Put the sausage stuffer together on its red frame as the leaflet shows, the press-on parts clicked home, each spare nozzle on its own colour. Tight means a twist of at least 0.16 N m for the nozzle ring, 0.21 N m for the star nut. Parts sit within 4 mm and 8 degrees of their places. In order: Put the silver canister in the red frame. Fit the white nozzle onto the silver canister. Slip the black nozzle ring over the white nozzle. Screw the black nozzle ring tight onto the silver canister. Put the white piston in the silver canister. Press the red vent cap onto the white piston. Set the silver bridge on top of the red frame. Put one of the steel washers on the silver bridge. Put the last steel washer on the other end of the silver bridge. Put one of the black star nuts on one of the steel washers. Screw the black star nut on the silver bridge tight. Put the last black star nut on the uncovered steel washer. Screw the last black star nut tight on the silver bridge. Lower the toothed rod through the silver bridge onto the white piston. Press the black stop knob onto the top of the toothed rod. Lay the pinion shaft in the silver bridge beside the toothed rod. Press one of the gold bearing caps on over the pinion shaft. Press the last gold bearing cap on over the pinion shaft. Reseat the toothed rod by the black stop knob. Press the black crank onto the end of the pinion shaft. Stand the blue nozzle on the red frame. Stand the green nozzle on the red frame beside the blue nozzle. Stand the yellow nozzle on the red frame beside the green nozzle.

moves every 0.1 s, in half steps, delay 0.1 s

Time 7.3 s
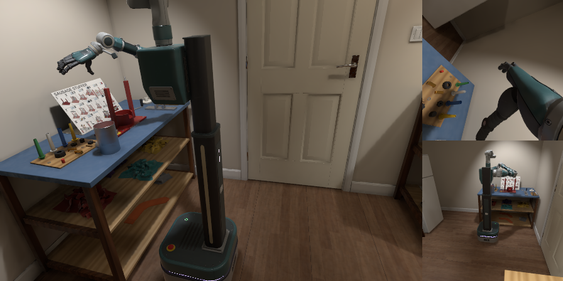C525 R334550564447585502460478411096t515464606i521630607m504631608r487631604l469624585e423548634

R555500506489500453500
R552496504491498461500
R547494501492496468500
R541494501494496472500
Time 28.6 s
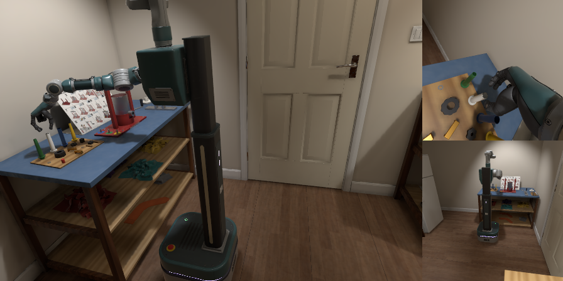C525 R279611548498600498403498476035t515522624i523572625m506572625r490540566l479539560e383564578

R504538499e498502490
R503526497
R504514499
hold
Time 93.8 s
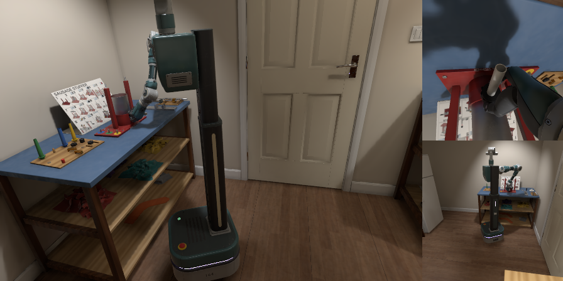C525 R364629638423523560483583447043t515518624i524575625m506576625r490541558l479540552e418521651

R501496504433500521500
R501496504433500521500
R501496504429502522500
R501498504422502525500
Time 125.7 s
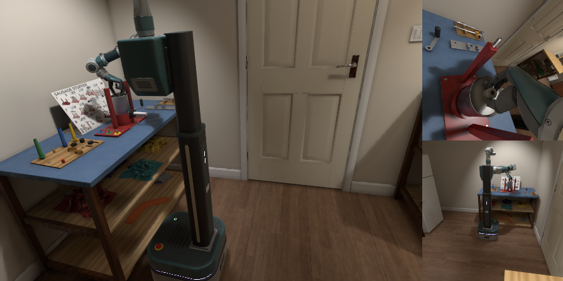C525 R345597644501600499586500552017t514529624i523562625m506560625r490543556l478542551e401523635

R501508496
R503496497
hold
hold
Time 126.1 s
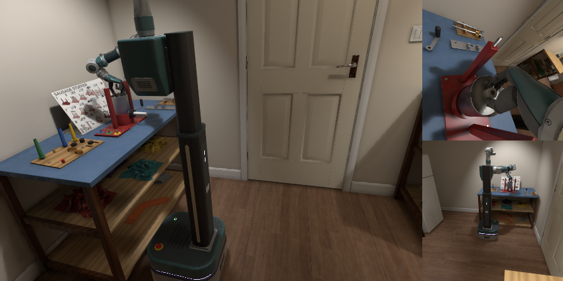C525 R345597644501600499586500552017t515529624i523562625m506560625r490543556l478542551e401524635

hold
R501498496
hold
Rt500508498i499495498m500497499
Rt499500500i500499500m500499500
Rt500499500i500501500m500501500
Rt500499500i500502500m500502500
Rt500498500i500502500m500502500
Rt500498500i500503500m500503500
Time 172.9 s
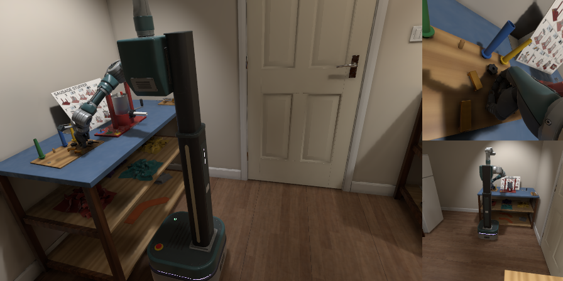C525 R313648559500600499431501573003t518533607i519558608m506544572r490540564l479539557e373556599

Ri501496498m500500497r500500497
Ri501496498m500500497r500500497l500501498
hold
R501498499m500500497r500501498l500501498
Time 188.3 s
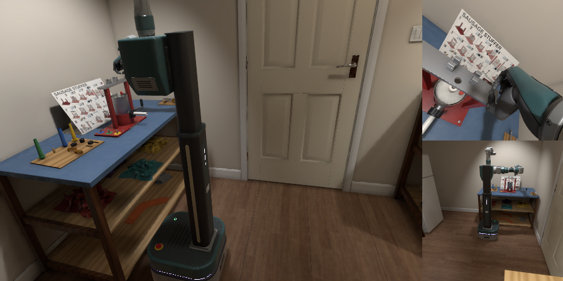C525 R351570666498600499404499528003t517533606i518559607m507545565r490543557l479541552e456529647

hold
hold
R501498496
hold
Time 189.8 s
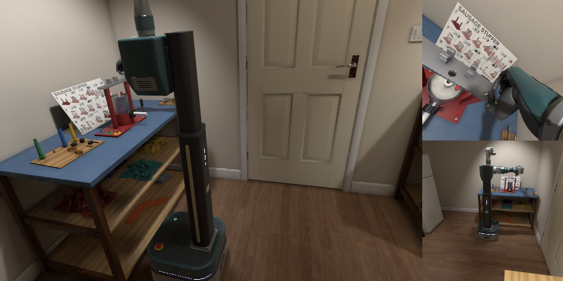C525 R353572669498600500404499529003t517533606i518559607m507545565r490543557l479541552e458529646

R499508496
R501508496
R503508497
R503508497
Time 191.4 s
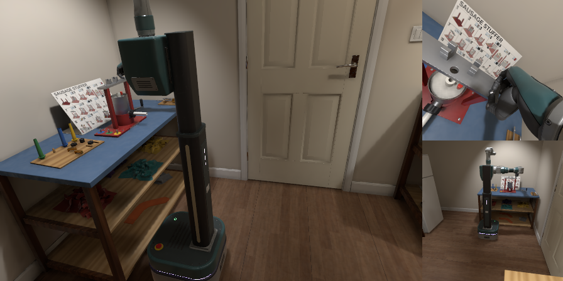C525 R352578669499600498404500529003t517533606i518559607m507545565r490543557l479541552e457530646

Rt500498500i500502500
Rt500497500i500503500
Rt500495500i499506500m500499504r500498503l500499502
Rt500497500m500500506r500498504l501497503
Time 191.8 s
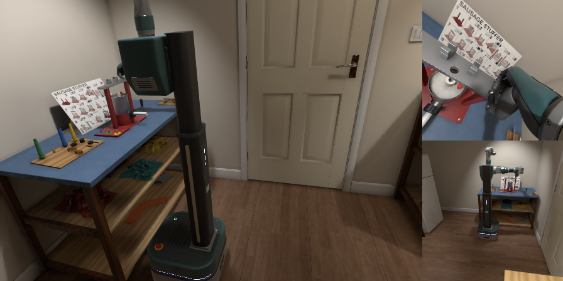C525 R352578669499600498404500529006t517532606i518560608m507545565r490543557l479541552e457530646

Rt500498500m500500506r501497504l500499505
R500496497m500500505r501498503l500500504
R500482497r500500502
R500466497m500499502r500500502l500500502
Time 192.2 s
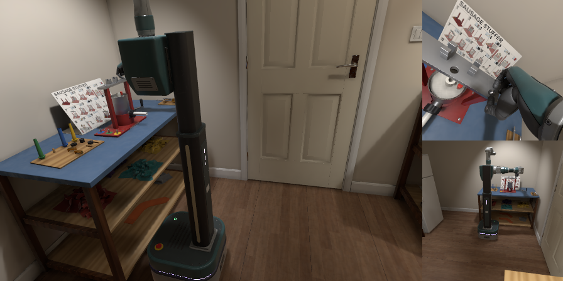C525 R352578669499600498404500529011t517528606i517565608m507544572r490539562l478539557e457530646

R503454497r500500502
R503456497r500500502
R501470496l501500501
Rr500501501
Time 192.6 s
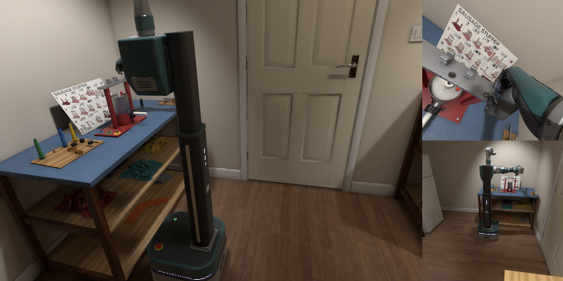C525 R353570669499600498404499529011t518528606i517565608m507543574r490539564l478539559e457529646

Rr500501501
hold
hold
Rt500497504i499504506
Rt500487514i497516515
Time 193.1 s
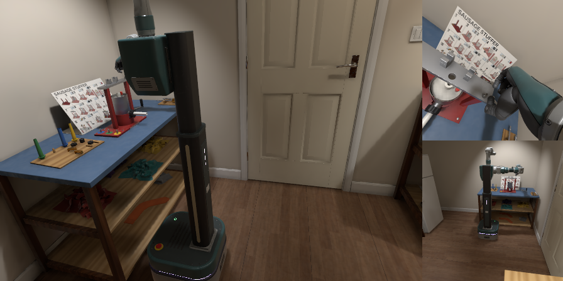C525 R352569669499600498404500529011t518528607i517566608m507543574r490540566l479539560e457529646

Rt500473517i497531516
R501498499t499468512i499533508
Rt499473503
Rt498485499i501509499
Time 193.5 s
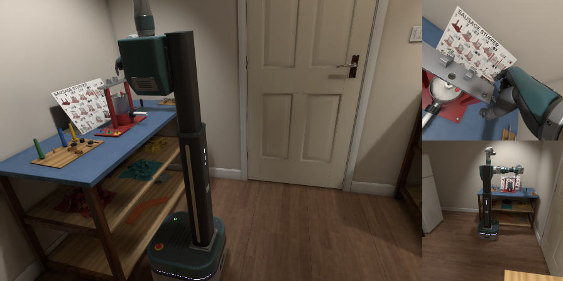C525 R352569669499600498404500529059t517498625i514601625m507543574r490540566l479539560e457529646

hold
hold
R490506476501502499500t499503501i500498501
R480510452501506499500t499509501i500494501
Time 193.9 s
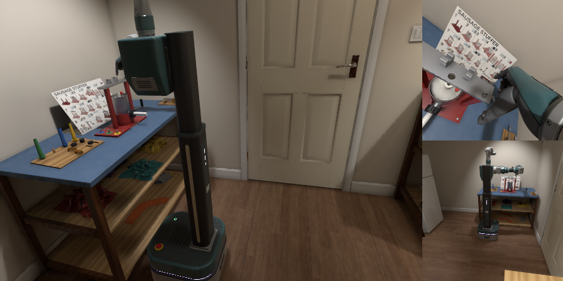C525 R352569669499600498404500529071t516488623i515604624m507543574r490540566l479539560e457529646

R465504427503510497500t500514501i500489501
R460490413503514497500t500513500i500487500
R454478401504516499500t500511500i500488500
R457472399503518500500t500512500i500488500
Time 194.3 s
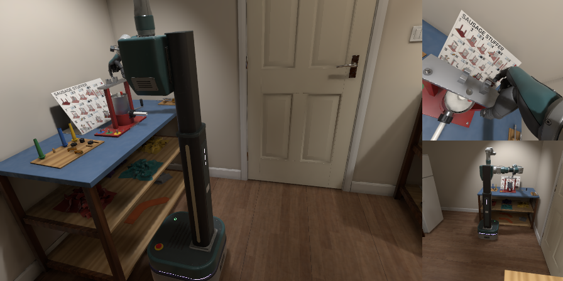C525 R345569653501600499407501537049t515503624i515590625m507543574r490540566l479539560e451529647

R457476396503518500500t500504500i500498500e435490498
R457486396500516500500t500507500i500495500m500500499r500500499l500500499e426488495
R455500397500516500500t500501500i500498500m500500501r499500500l500499500e421494492
R455512397501516501500t500504500i500495500e415498487
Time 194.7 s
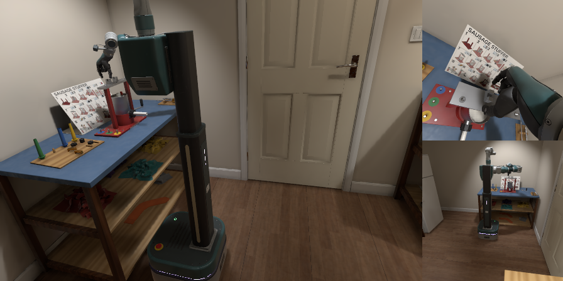C525 R335565632501600500412501548036t515512624i515583625m507543573r490540565l479539559e437528647

R454522399501516501500t500503500i500495500r500500501l500500501
R455528400500514500500t500503500
R457536401500514500500t500502500i500497500m500500499l500501500
R455540406500514503500t501507499i501493499m500500497r500500497l500500497
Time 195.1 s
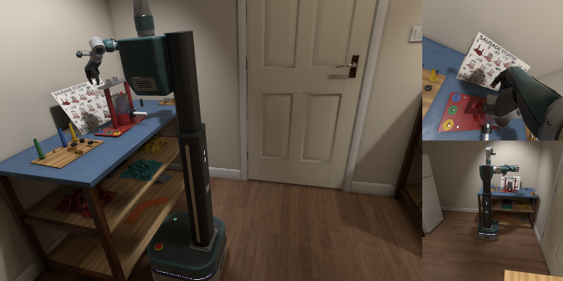C525 R326571611501600500418501558030t515515624i515577625m507543575r490540566l479539560e418528643

R455548408500516503500t500501500i500499500m499500500r499500500l500500499e409514456
R457552410499516501500i500502500m500500501r500500501
R457556413500514500500l500500501
R457560416500514500500
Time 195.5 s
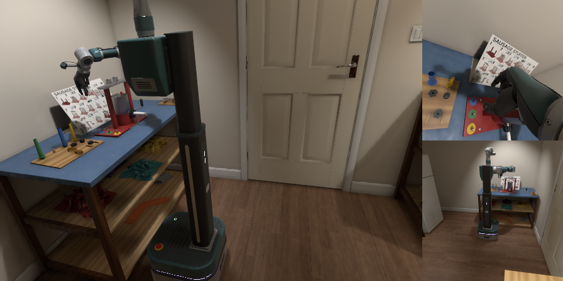C525 R316581592500600499425501567028t515517624i515576625m506543574r490540566l478539559e399532634

R458566420501516501500
R460572424500518503500
R463580430500518503500e443540430
R466584438500518500500
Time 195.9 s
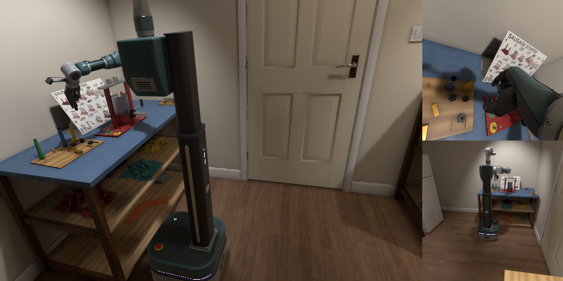C525 R307596576500600499434501575029t515516624i515577625m507543574r490540566l478539559e383540620

R467590448501518501500
R473598456500518503500
R481600470500518503500
R487594485500518500500e487546445
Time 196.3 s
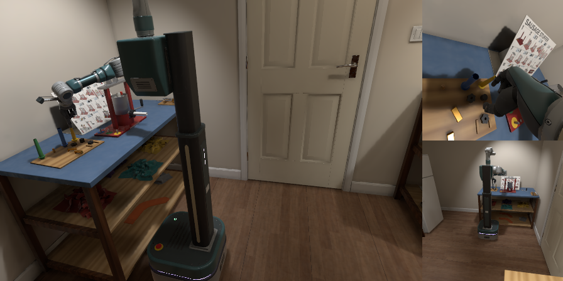C525 R300616565500600499445501583029t515516624i515577625m507543574r490540566l478539559e374551604

R493576493500514500500
R497554497500508503500
R501530499501504501500
hold
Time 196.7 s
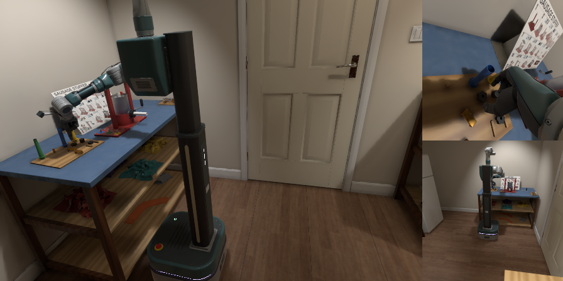C525 R298631564500600499453501588029t515516624i515577625m507543574r490540566l478539559e372559595

hold
hold
R500512500499500501500
R500528500
R500540500
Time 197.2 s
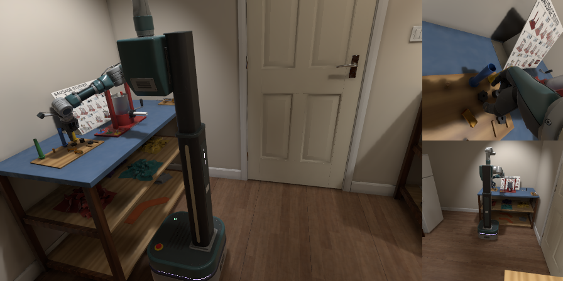C525 R298632564500600499453501588029t515516624i515577625m507543574r490540566l478539559e372560594

R501542499
R501536499
R503526497
R501512499
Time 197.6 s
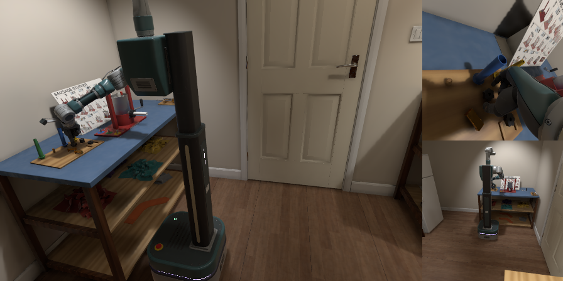C525 R298641565500600498453502588029t515516624i515577625m507543574r490540566l478539559e373565591

hold
hold
Rt500504500i500498500
Rt500506500i500495500
hold
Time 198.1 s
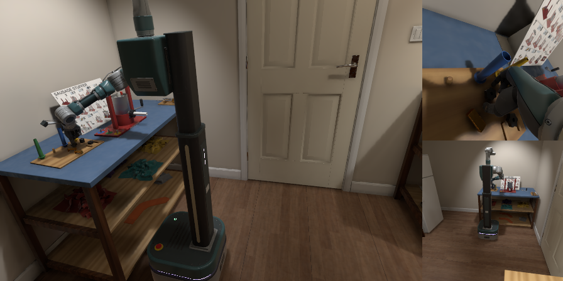C525 R298643565499600498453501588028t515517624i515577625m507543574r490540566l478539559e373566591

Rt500505500i500496500
Rt500504500i500496500
Rt500504500i500496500
Rt500504500i500496500
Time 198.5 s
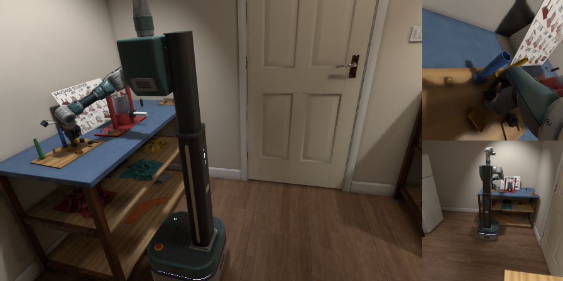C525 R298643565499600498453501588019t515524625i515571625m507543574r490540566l478539559e373566591

Rt500505500i500496500
Rt500505500i500496500
Rt500503499i500497499
Rt501509498i501491498m500500498r500500498l501500499
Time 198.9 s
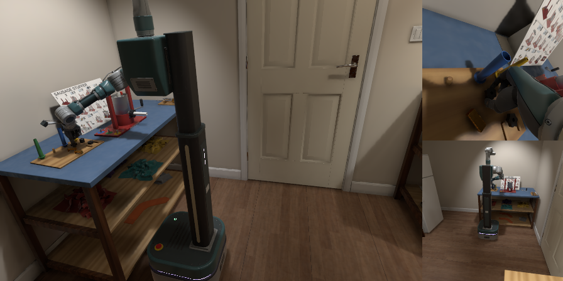C525 R298643565499600498453501588014t515527625i515568626m507543574r490540566l478539559e373566591

Rt501515495i502485495m500500497r500500497l501501497
Rt501517495i502484495m500500497r500500497
Rt501517495i502483495m500500497r500500497l501500497
Rm500500497r500500497l500500498
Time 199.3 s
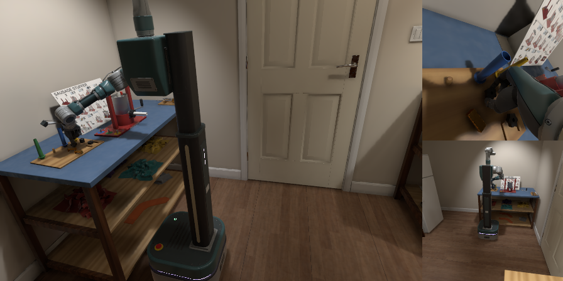C525 R298643565499600498453501588012t515528624i515567625m507543572r490540564l479540557e373566591

Rm500500497r500500497l500500498
Rm500500497r500500497l500500498
R503496497
R503478497501494501500m500500497r500501497l500501498
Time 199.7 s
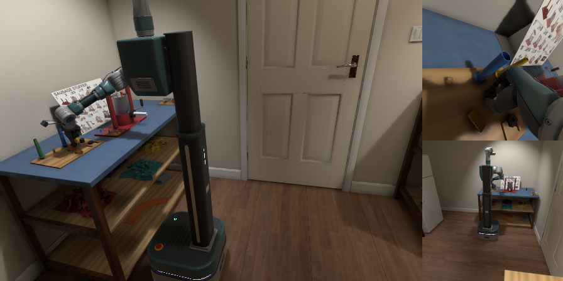C525 R298643565499600498453501588012t515528624i515566625m507543568r490540560l479540554e373566591

R503458500504486501500e499470527
R510450504509468503500m500500497l500501498
R517452506510452501500m500501498r499501499l500501499
R521456510510444501500
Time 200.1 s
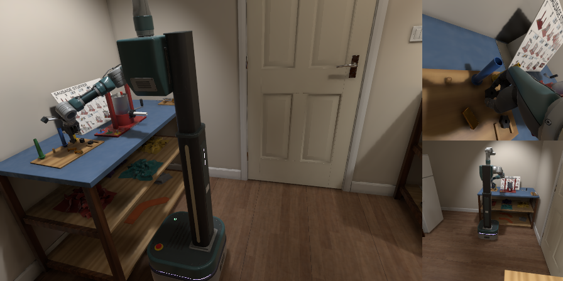C525 R299636565498600501443498582012t515528624i515566625m507544565r491541557l478541552e374561597

R524456513511440500500
R528458514510438499500m500501499r500501499e530452569
R528458514508438497500
R530458518510438496500
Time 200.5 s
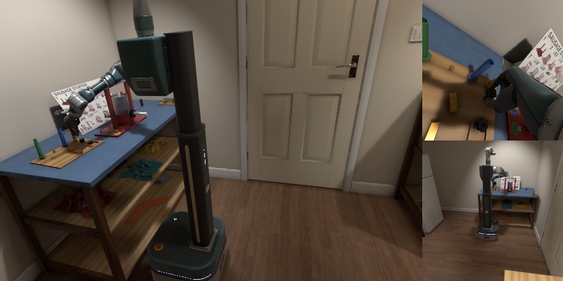C525 R303627568495600508414492550012t515528624i515566625m507545563r490542557l478542551e379552612

R533458518510440496500
R534456520510440496500e546448556
R534458520510438493500e547442552
R534456522510438493500e547440546
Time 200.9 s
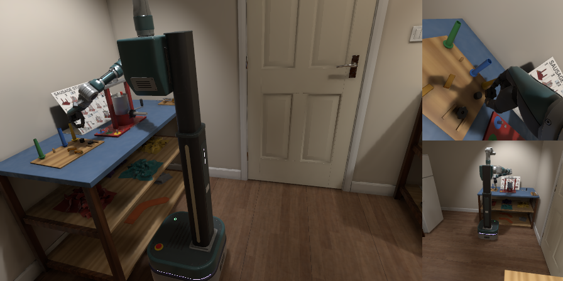C525 R310618573493599513401492507013t515528624i515566625m507545563r490542556l478542551e389542625

R536456521510440493500
R537454522510440490500
R538454524510440490500e536422521
R538452524510440490500e534418514
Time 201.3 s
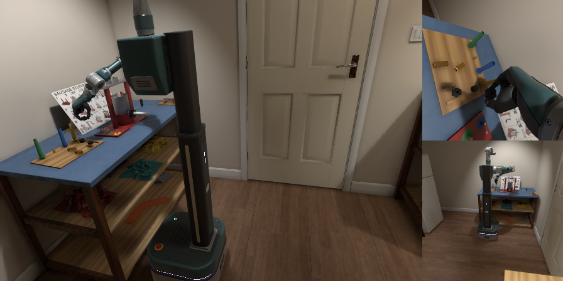C525 R317609578491598518407498462013t515528624i515566625m507545563r490542556l478542551e398529633

R537452525511442489500e533426510
R533452524510446487500e530456510
R533454524508448486500e534492517
R536454524508446486500
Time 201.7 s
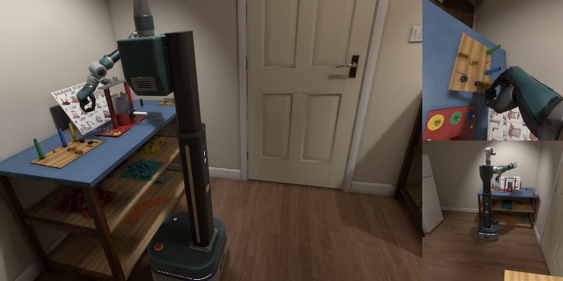C525 R325599584488597521431508428013t515528624i515566625m507545563r490542556l478542551e405515636

R538450527507442484500t500517495r500501499
R537446528506440483500
R536444529505438480500
R534444534503438480500
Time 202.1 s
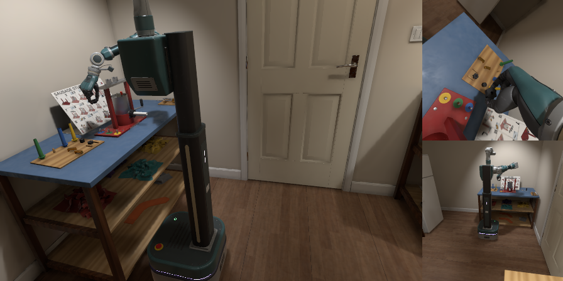C525 R332588590488597522467517407012t515528624i515567625m507545563r490543556l478542551e412516640

R530444538498440479500
R524444549494442477500e482490490
R517446559491440477500
R511452572487442482500
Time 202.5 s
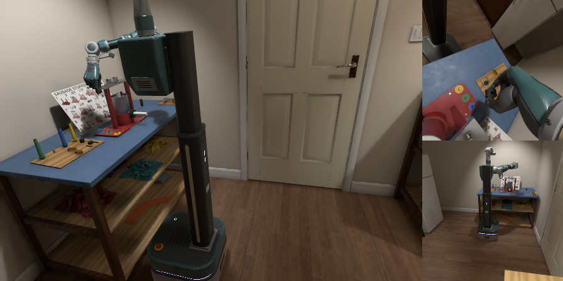C525 R338577599491598517512518402012t514529624i515567625m507545563r490543556l478542551e412515639

R505460583481448485500e463504483
R499470581482458487500e459500479
R495480565484470490500e457502478
R496490538491484494500
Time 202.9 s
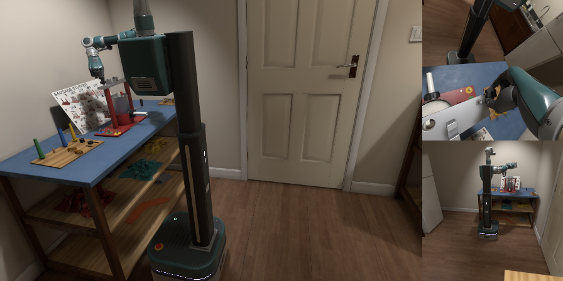C525 R339569615496600503548505413012t514529624i515567625m507545563r490543556l478542551e406515636

R500496514497494497500
hold
R503498497
hold
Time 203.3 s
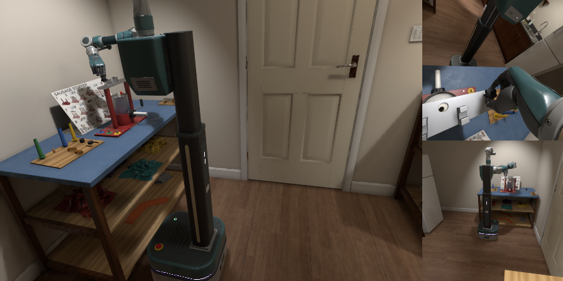C525 R338568620498600498555500416012t514529624i515567625m507545563r490543556l478542551e403515635

R500502497501500496500
R500506497501500493500
R500508497501500493500
R500508497
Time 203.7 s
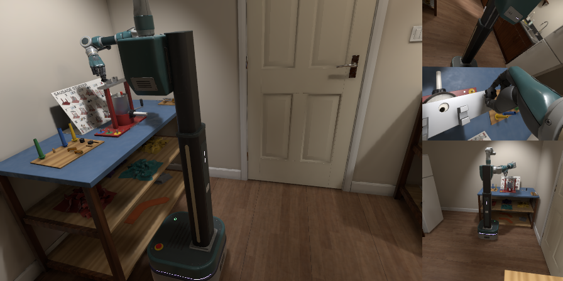C525 R338568620501600499555499416012t514529624i515567625m507545563r490543556l478542551e401516634

R503508497
R503508497
R503508497
R501510496
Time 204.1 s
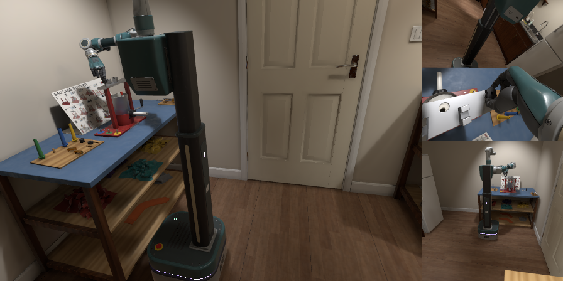C525 R338570620502600499555498416012t514529624i515567625m507545563r490543556l478542551e400517633

R501510496
R501508499
R501508499
R503508497
